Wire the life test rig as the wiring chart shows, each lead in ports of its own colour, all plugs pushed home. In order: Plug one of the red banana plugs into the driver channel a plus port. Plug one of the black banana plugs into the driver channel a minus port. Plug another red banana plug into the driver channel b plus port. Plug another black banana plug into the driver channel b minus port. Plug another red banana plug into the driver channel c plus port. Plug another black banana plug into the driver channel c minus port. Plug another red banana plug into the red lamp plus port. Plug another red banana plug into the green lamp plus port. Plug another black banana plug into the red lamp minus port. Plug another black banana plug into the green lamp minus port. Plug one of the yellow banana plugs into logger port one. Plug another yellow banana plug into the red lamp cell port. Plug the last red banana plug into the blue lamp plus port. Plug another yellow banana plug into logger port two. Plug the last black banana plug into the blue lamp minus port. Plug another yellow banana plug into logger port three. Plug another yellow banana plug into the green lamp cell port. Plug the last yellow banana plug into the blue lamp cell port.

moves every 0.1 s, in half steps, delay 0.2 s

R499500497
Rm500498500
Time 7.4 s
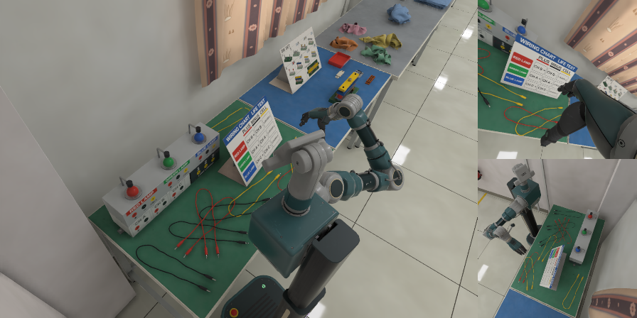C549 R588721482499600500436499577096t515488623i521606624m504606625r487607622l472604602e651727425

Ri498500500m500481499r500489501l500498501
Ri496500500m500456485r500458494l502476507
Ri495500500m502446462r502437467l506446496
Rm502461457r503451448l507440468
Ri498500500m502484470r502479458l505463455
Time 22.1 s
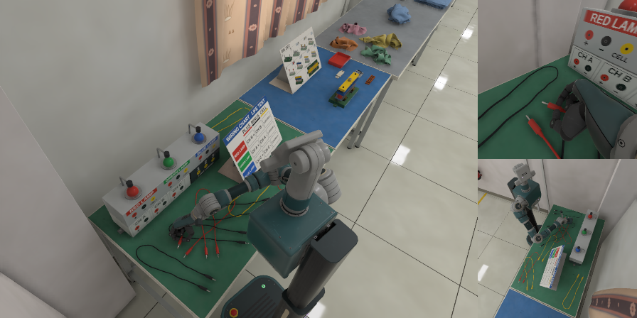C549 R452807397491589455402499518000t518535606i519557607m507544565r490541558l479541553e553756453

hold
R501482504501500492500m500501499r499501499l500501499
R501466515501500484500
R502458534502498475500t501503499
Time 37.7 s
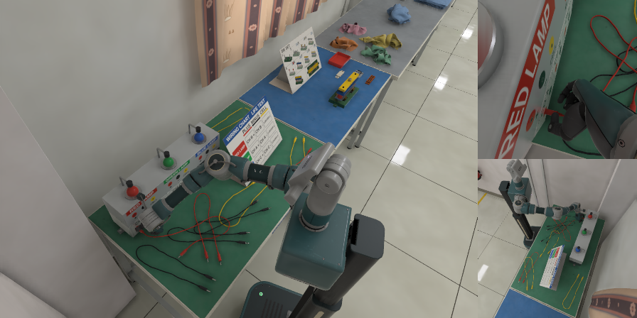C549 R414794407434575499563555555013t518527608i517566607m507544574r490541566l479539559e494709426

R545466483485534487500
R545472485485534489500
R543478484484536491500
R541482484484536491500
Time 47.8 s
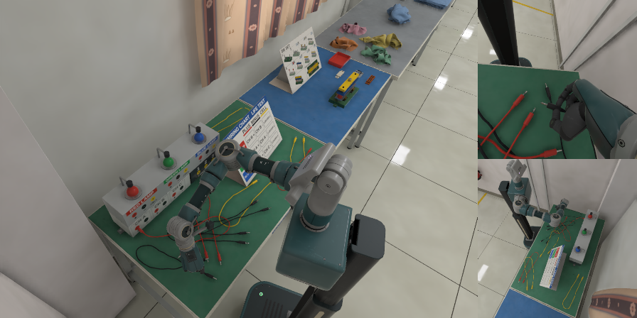C549 R473796371500595531540528413001t518535606i519556608m507545562r490543556l478542551e502715439

R488496523506464513500
R489496522507464511500
R487496521507462511500
R484498522505462510500
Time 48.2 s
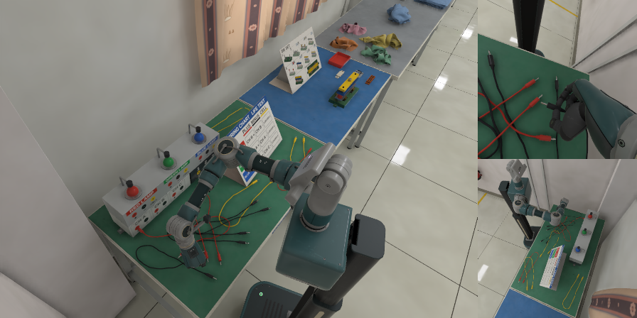C549 R469795377483593533561537430001t518535606i519556608m507545562r490543556l478542551e501711439

R484498522505462510500
R484498522506464508500
R482498522508462509500
R480500523508462509500
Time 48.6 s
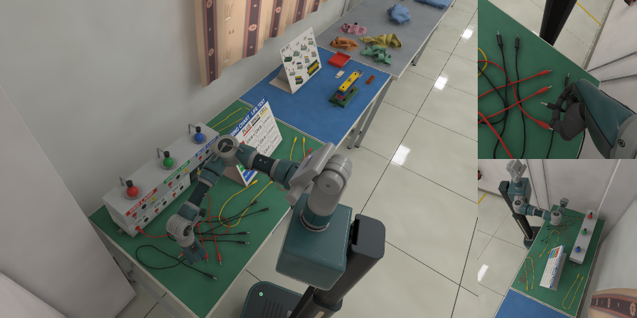C549 R465794382470590530573542447001t518535606i519556608m507545562r490543556l478542551e501709439

R478500522506462508500
R477500524506464508500
R476502524506462508500
R474502523506462506500
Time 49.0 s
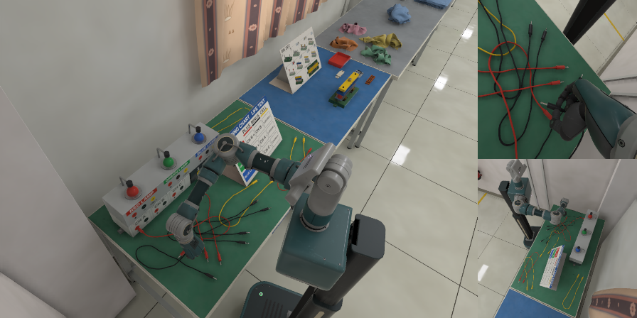C549 R460794387456587523583549473001t518535606i519556608m507545562r490543556l478542551e501707439

R472502522506462506500
R470504522508462507500
R467506525508462507500
R465506524511464506500
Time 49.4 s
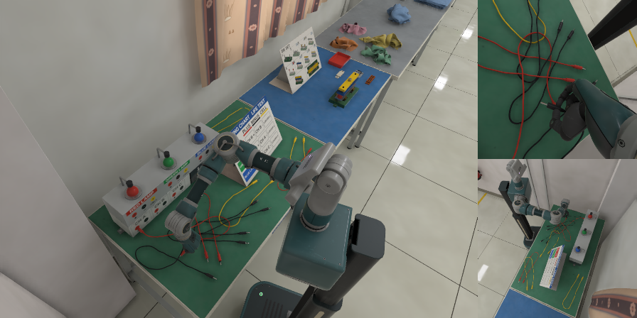C549 R454795392448584515585553496001t518535606i519556608m507545562r490543556l478542551e501706439

R460506525511464506500
R458508524510462508500
R453510527510462508500
R449514528512464508500
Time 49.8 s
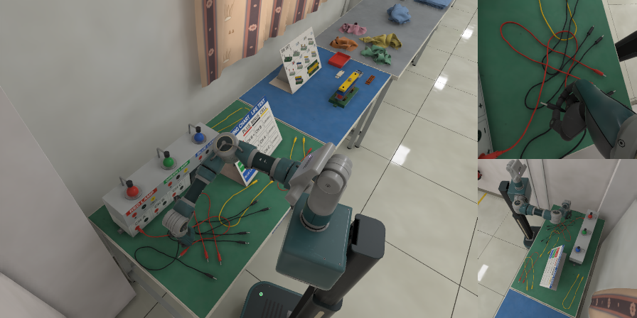C549 R444796398441581504579556526001t518535606i519556608m507545562r490543556l478542551e500705438

R444518530514464509500
R440520531514464509500i501495497e495518488
R441522533514468509500t500506498i501494497e499530491
R446524531510472508500t500507497i501493496
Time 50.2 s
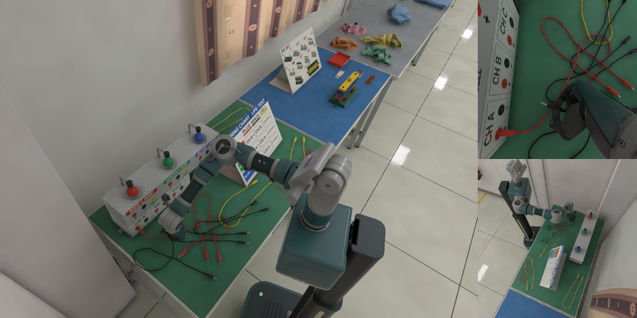C549 R433799403438578497568556547001t518535606i519556608m507545562r490543556l478542551e499707436

R456520526506478506500t501508496i502492496
R468516521503484505500t502509495i502492495
R481510513501490504500t502510495i502491495
R494504506499496502500t500507497i500494497
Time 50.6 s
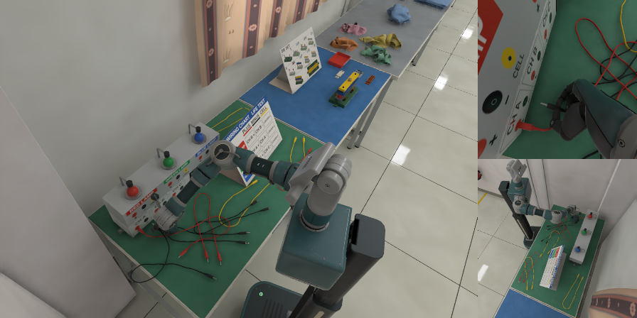C549 R424804409436576490557556560001t518535606i520556608m507545562r490543556l478542551e499712434

R500500500t500504498i500496498
Ri500496498
hold
hold
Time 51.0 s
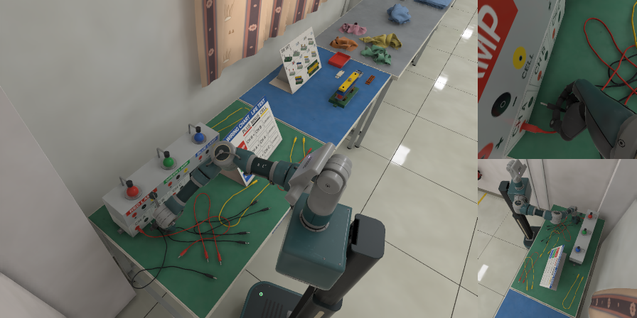C549 R423805410435575489555556561001t518535606i519556608m507545562r490543556l478542551e499713435

R493496502500498500500
R487492506500494500500
R485492508
R487496506
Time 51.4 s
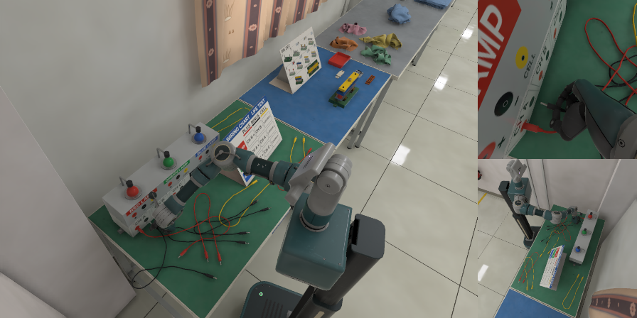C549 R421804411436576487554556562001t518535606i519556608m507545562r490543556l478542551e499713435

R491498503
R495498503
R494498504
R494498504
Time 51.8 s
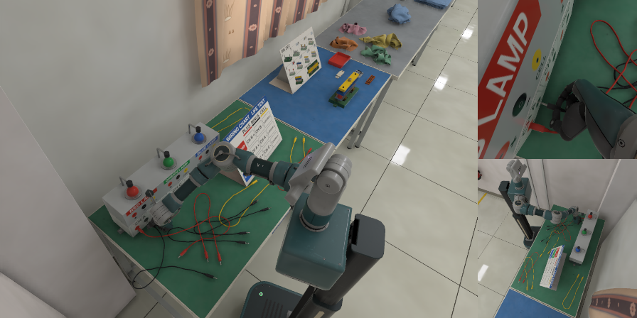C549 R419804413436576487554556563001t518535606i519556608m507545562r490543556l478542551e499713434

R495498503
R496498501
hold
hold
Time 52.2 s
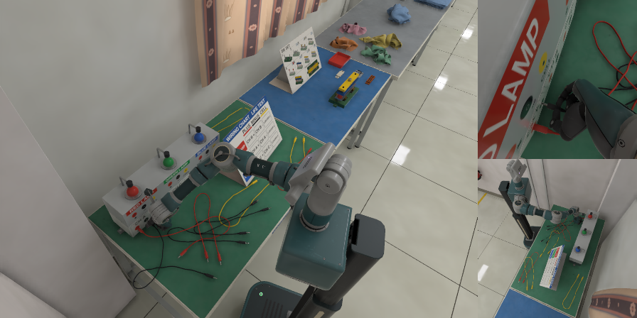C549 R417804413436576487554556563001t518535606i519556608m507545562r490543556l478542551e498713434

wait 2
R494498504t501505498i501495497m500500501
R488498511502498501500t502508496i502492495
R486498512t502510495i502490494
R487496513t502512494i502488493
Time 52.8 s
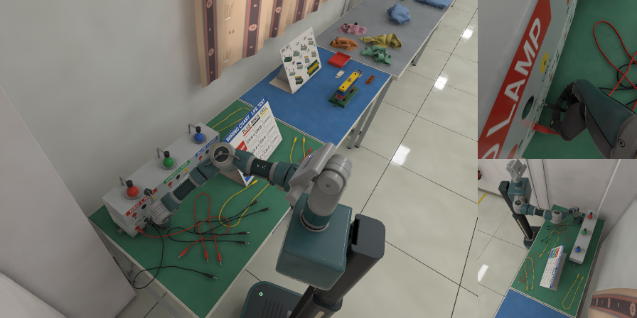C549 R417804414436576487554556563001t518535606i519556607m507545563r490543556l478542551e498714433

R487494513t503515493i502486492
R484494516t503516491i503485490m500500499
R484494518t504518490i504483489
R484494518t505520488i504481486
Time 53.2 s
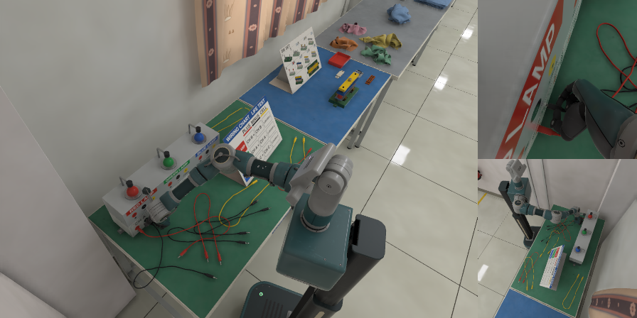C549 R415803415436576487553556563000t516536605i519556607m507545563r490543556l478542551e498714433

R486494517
Rt505519488
hold
hold
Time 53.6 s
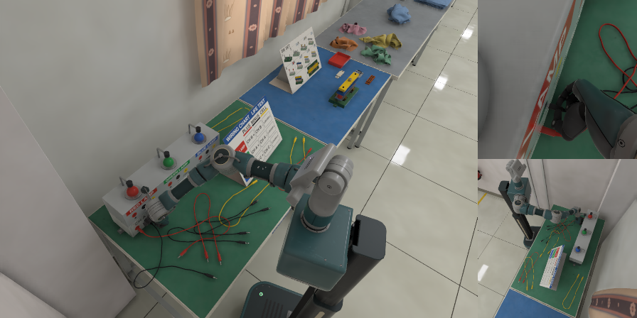C549 R414803416436576487553556563000t515536605i519557608m507545562r490543556l478542551e498715432

R497496503t502510495i502489494
R501500496t500499500i500499500
R504500495i500501500
R504496495i500501500
R513484498500496500500
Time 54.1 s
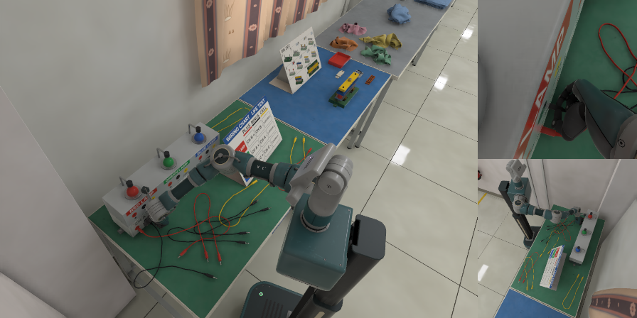C549 R415803416436575487553556563001t515535605i518557608m507545562r490543556l478542551e498714432

R523470499500490500500t500499500i500501500
R528462499500480500500t500493501i499508499m500499503r500499502l500499501
R527464494501468498500t501494502m500499506r500497503l501497503
R524468491501462498500t502496500i499505500r500498506l500498505
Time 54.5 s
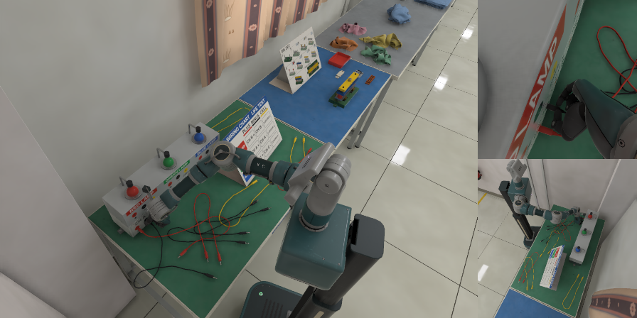C549 R418799416437575483549556567005t515533606i518560608m507545563r490542556l478541551e500710438

R522472490500462500500t502499500m500500506r500499504
R524476491497462501500m500500506r500500503l500500502
R524476491497462501500r500500502l501500502
R524478491499462502500r500500502
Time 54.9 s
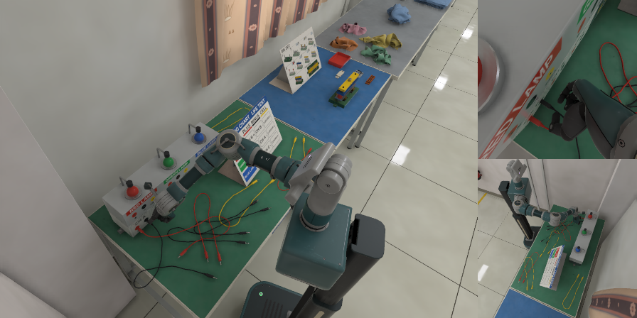C549 R422794414443576468532556577011t517529606i517566608m507544570r490540562l478539556e505704446

R524480491499462504500m499500501r500500502l501500502
R524482491499462504500r500500502l500500502
R525482493499462504500m500500501r500500502
R526484492498462506500l500500501e527486528
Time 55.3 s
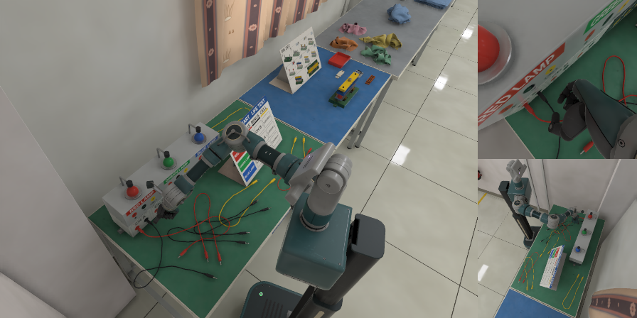C549 R427790412453575453509557582011t517529606i517566608m506544574r490540564l479539558e511701452

R526484490498462506500
R526484490498462506500
R528486490498464508500
R528486490498464508500
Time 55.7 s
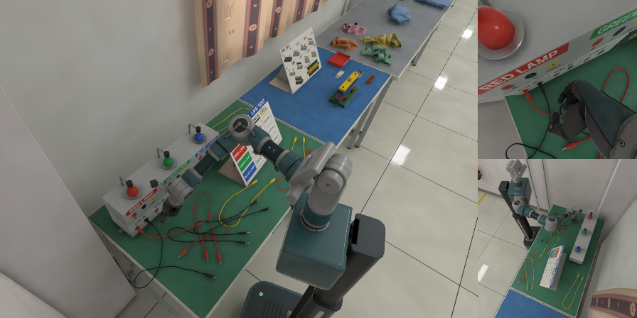C549 R434786410467573440482558580011t517529606i517566608m506544574r490540566l479539559e517698458

R531488489499462508500
R531488489499462508500
R533492488497464510500
R533492488497464510500
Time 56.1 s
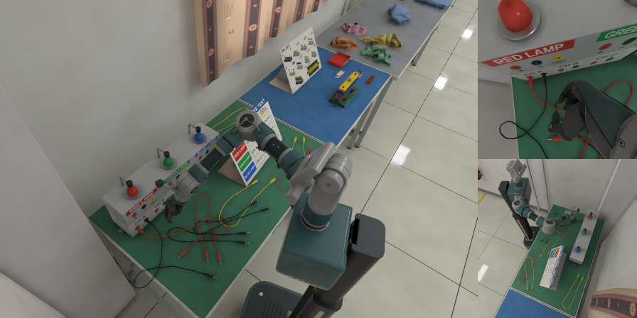C549 R439784408478571433461557573011t517529606i517566608m506544574r490540566l479539559e523698462

R533494488497464510500
R535494488499462510500
R536496486499464510500
R538496487499464510500
